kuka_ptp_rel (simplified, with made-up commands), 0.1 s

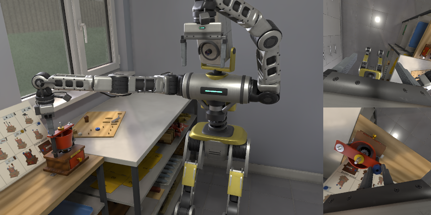R joints 102 24 89 36 80 97 165, 465 -599 197, 0 0 -100, 71 70 0, 25. L joints 147 -3 -116 43 -32 115 -134, 403 14 485, 0 0 -100, 0 -100 0, 110. Torso joints 359. Base. Camera 1202 189 624, -88 -35 -33, -36 93 -3

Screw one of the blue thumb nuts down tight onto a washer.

R: PTP_REL {A1 0.04, A2 -0.17, A3 -0.03, A4 0.29, A5 -0.04, A6 -0.01, A7 -0.13}
R: GRIP(39.7)
L: PTP_REL {A1 0.06, A2 0.14, A3 0.01, A4 0.21, A5 0.02, A6 -0.07, A7 0.04}
